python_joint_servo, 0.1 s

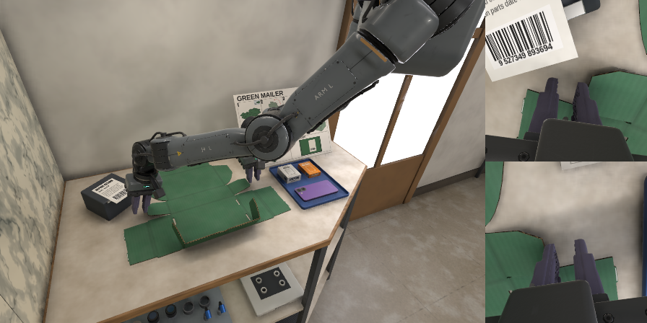R joints 6 1 -46 84 -6 -92 105, 343 7 838, 0 -12 -99, -80 -60 7, 20. L joints 35 8 -16 42 -13 -60 -22, 646 264 842, 26 10 -96, -68 -68 -26, 20. Torso joints 586. Base. Camera 195 808 1449, 19 -81 -56, -97 -24 3
right.servo_j([0.102, 0.015, -0.809, 1.464, -0.105, -1.612, 1.826])
right.gripper.move(0.020)
left.servo_j([0.603, 0.135, -0.285, 0.738, -0.234, -1.044, -0.384])
left.gripper.move(0.020)
torso.move(0.586)
base.move(0.000, 0.000, 0.000)

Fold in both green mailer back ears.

right.servo_j([0.100, 0.024, -0.816, 1.441, -0.100, -1.580, 1.828])
left.servo_j([0.630, 0.129, -0.334, 0.664, -0.184, -0.982, -0.387])
